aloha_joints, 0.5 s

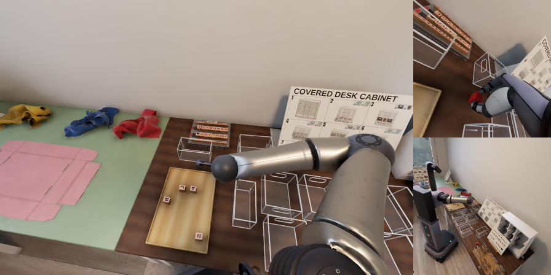R joints 96 66 64 137 46 99 -51, 390 -228 59, 2 -3 -100, 56 -83 4, 8, tips 13 26 104, 13 55 105, 6 37 56, -8 34 51. Torso joints 703. Base. Head -20 49. Camera 124 -29 613, 62 -22 -76, -34 -94 0
[1.682, 1.157, 1.112, 2.384, 0.805, 1.729, -0.888, 0.09, 0.013, 0.026, 0.104, 0.013, 0.055, 0.105, 0.006, 0.037, 0.056, -0.008, 0.034, 0.051, 0.703, 0.000, 0.000, 0.000, -0.349, 0.856]

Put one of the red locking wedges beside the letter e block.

[1.809, 1.063, 1.223, 2.205, 0.963, 1.682, -1.133, 0.00, 0.014, 0.038, 0.100, 0.015, 0.043, 0.101, 0.006, 0.038, 0.053, -0.008, 0.035, 0.048, 0.703, 0.000, 0.000, 0.000, -0.346, 0.855]
